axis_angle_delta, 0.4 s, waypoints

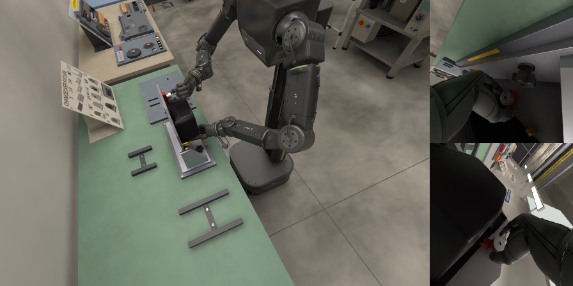R 504 39 1174, 100 0 0, 0 98 18, 23, tips 12 15 105, 13 64 106, 5 37 62, -8 34 55, -18 32 49. L 497 114 966, 100 0 8, -5 76 65, 24, tips 12 -14 104, 13 -65 105, 5 -36 62, -8 -33 55, -18 -33 50. Base. Camera 522 691 1701, -13 -56 -82, -92 38 -11

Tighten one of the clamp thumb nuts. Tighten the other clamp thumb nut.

right position: 0.0 0.0 0.0; gripper: 2.3; thumb: 0.0 0.0 0.0; index: 0.0 0.0 0.0; middle: -0.1 0.0 0.0; ring: 0.0 0.0 -0.1; little: 0.0 0.0 -0.1
left position: 0.6 0.0 0.0; rotation: -0.79 -0.57 -0.22 0.2; gripper: 2.4; thumb: 0.0 0.0 -0.1; index: -0.1 0.2 0.0; middle: 0.0 0.0 0.0; ring: 0.0 0.0 0.0; little: 0.0 0.0 0.0
base: 0.0 0.0 0.0
